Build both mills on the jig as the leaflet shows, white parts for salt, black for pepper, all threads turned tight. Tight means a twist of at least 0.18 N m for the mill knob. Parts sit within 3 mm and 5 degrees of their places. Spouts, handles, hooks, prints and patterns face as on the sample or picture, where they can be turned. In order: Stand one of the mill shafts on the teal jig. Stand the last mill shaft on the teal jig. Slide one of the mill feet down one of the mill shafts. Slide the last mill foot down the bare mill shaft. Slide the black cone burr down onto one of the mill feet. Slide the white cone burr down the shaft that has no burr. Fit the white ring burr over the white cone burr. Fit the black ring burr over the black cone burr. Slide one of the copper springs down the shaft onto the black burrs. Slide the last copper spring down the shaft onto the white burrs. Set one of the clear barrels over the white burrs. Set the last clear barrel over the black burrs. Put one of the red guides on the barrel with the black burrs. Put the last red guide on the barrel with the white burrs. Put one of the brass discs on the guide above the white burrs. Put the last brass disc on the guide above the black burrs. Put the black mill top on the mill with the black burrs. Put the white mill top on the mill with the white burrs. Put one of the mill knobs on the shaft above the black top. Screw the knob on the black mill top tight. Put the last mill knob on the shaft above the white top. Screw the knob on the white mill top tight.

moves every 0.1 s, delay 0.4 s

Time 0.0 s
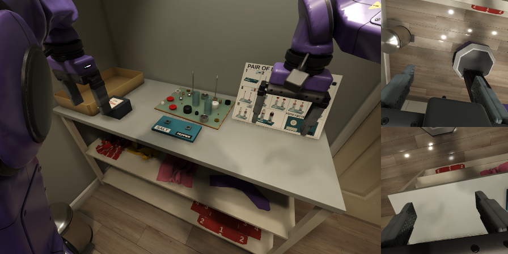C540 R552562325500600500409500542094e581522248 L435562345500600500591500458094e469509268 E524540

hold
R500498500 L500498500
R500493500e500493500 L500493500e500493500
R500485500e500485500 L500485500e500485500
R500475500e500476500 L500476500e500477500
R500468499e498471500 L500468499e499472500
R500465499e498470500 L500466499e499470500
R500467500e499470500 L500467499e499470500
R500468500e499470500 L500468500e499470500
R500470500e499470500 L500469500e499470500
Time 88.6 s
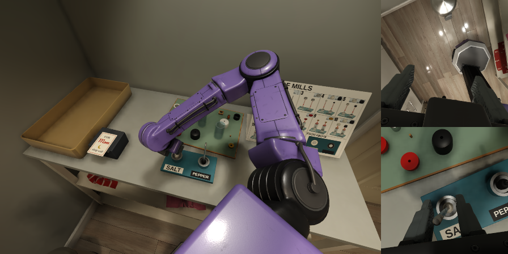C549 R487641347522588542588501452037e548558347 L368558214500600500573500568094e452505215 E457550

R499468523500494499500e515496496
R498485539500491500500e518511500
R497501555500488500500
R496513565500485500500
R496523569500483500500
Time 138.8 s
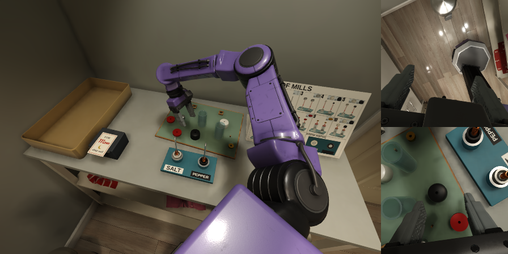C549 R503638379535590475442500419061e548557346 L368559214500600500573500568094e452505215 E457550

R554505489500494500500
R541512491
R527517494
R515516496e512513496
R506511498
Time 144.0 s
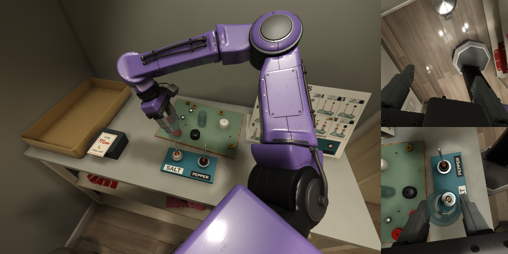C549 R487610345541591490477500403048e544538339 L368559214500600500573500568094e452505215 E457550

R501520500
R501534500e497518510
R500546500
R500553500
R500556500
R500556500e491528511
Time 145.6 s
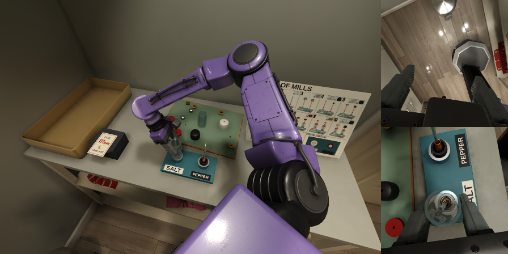C549 R487644345541591490476500403048e538554346 L368559214500600500573500568094e452505215 E457550

R500502500
R501505500501500500500
R501507500
R501507500
R500507500
R500507500
hold
R500500500
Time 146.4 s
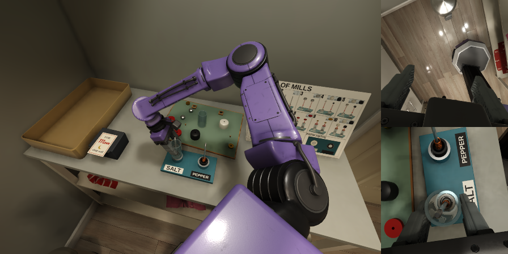C549 R487645345541591490477500403048e538555346 L368559214500600500573500568094e452505215 E457550

hold
hold
hold
hold
hold
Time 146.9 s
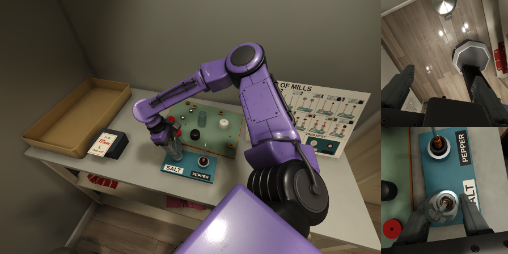C549 R487647346541591491477501403048e537555346 L368559214500600500573500568094e452505216 E457550

R500500500500500500513
hold
hold
hold
R500498499
R500489500
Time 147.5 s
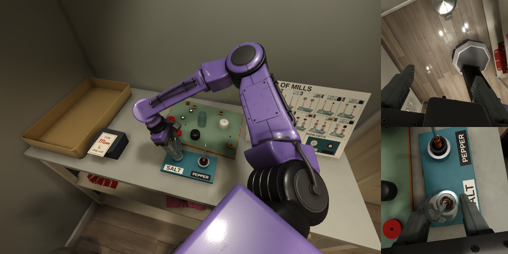C549 R487647345541591491476501403061e537555346 L368559214500600500573500568094e452505215 E457550

R500478500
R500461500
R500448500e514475492
R501439499e515472490
R501438500e515472489
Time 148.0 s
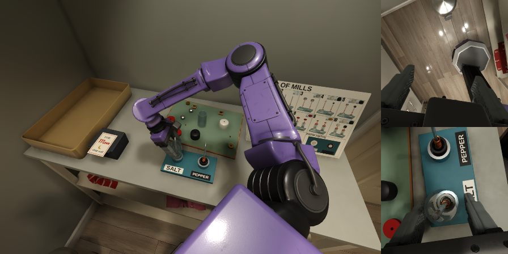C549 R487645345541591491477501403061e538554345 L368559214500600500573500568094e452505215 E457550

R503447504e513476490
R507459511500498500500e513484493
R513476523500497499500e515494497
R520489534500495499500e518504501
R526503546499494499500
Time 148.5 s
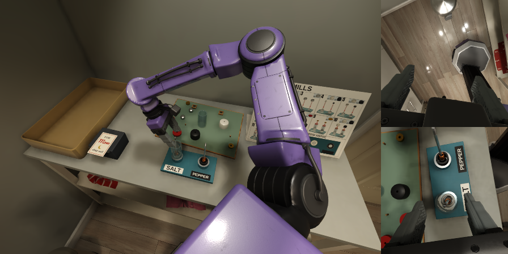C549 R487626346541591491476501403061e542546343 L368559214500600500573500568094e452505215 E457550

R531513554500493500500
R534523558500492500500
R535529559500491500500e519528508
R535531559500490500500e516529508
R534530560501490499500e513529507
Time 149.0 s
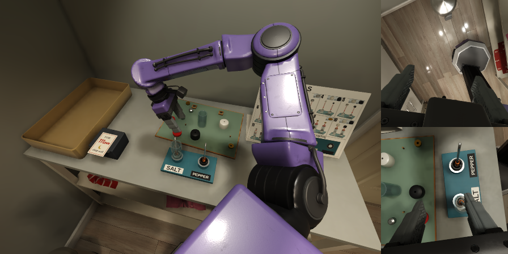C549 R493618356541591492481500402061e548544342 L368559214500600500573500568094e452505215 E457550

R535526561501491499500
R535523561501491500500
R532521555501492500500
R527522546501493500500
R518523532
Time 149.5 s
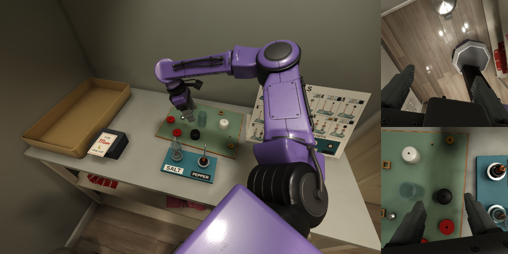C549 R507630380542591497494500400061e555555345 L368559214500600500573500568094e452505215 E457550

R510522519
R504517509
hold
hold
hold
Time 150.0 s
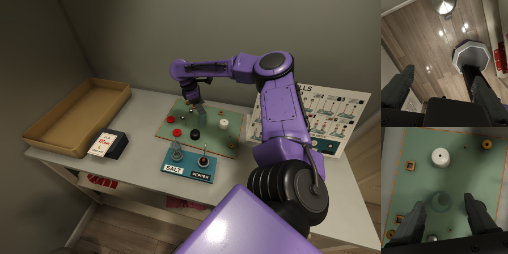C549 R517638397542591500502500400061e555561346 L368559214500600500573500568094e452505215 E457550

hold
R499510500
R499520500e497511502
R499531500
R499536501
R500534500500499500500
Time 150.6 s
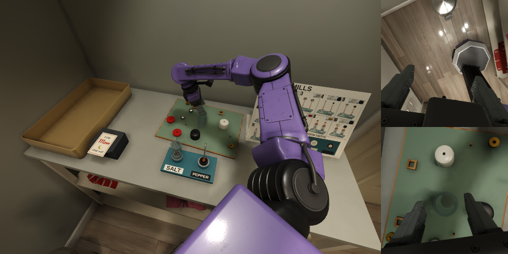C549 R517641398542591501502500400061e554562347 L368559214500600500573500568094e452505215 E457550

R500527500
R500517500
hold
R500503500
R500501500500500500475
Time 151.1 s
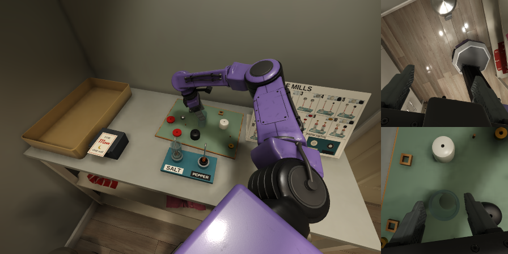C549 R517652398542591501502500400061e551568348 L368559214500600500573500568094e452505215 E457550

hold
hold
hold
hold
hold
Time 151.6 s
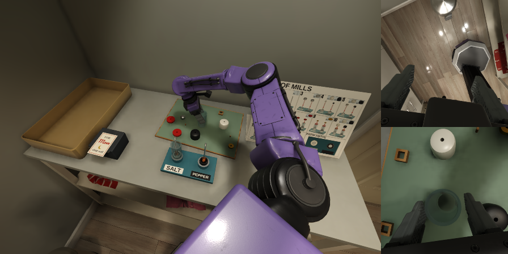C549 R517655398542591501503500400061e551568348 L368559214500600500573500568094e452505215 E457550

R500490499
R500480499
R500468495
R500462489
R500457478e524482493
R500454468e529482491
R499453457e532482489
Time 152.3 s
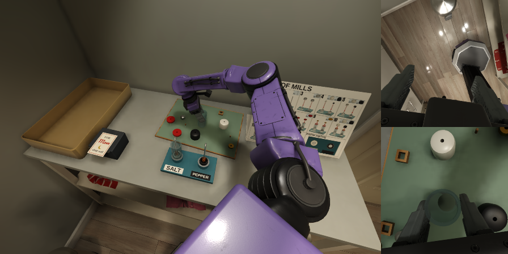C549 R517653398542591501503500400048e551567348 L368559214500600500573500568094e452505215 E457550

R499453449e532483488
R499454443
R500456440
R500458438
R500460437
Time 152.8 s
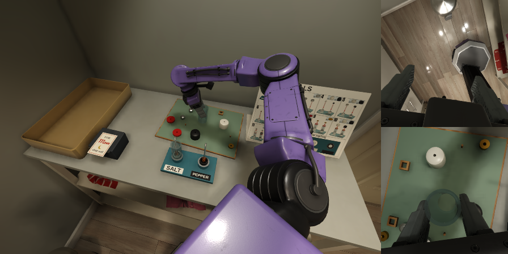C549 R517636388542591502503501400048e563559344 L368559214500600500573500568094e452505215 E457550

R499461437
R499462436
R499465437e511483488
R500470439e509483489
R500479447
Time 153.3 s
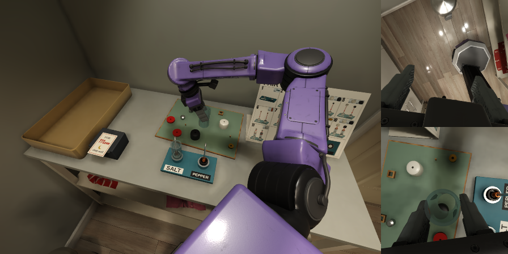C549 R516621368542591502503501400048e571555340 L368559214500600500573500568094e452505215 E457550

R501489457
R500501471
R500510483
R500511492
hold
